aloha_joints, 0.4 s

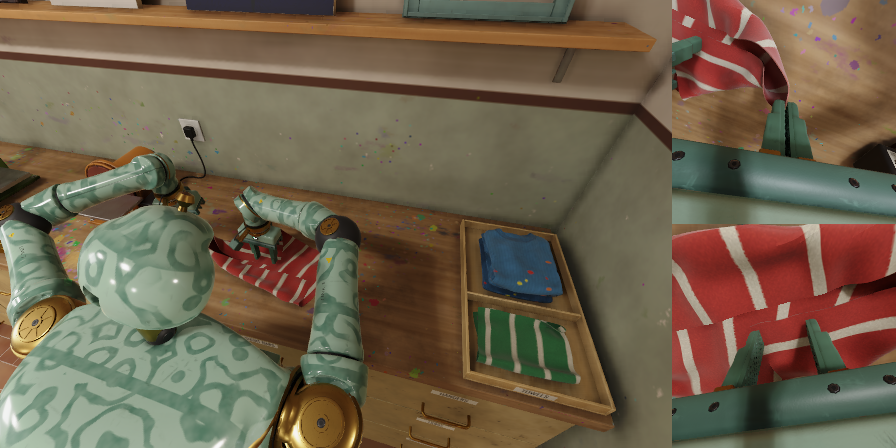R joints 116 -8 -108 69 -98 91 -133, 516 95 26, 1 1 -100, 2 100 1, 46. L joints 119 64 -89 117 133 -109 -81, 489 278 133, 18 -8 -98, -16 98 -11, 2. Torso joints 219. Base. Camera -9 -299 738, 70 23 -68, 30 -95 -1
[2.079, 1.113, -1.554, 2.042, 2.314, -1.911, -1.413, 0.02, 2.026, -0.147, -1.886, 1.199, -1.709, 1.580, -2.317, 0.42, 0.219, 0.000, 0.000, 0.000]

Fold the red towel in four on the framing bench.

[2.079, 1.114, -1.555, 2.042, 2.314, -1.911, -1.412, 0.00, 2.091, -0.118, -1.856, 1.322, -1.763, 1.546, -2.003, 0.39, 0.219, 0.000, 0.000, 0.000]
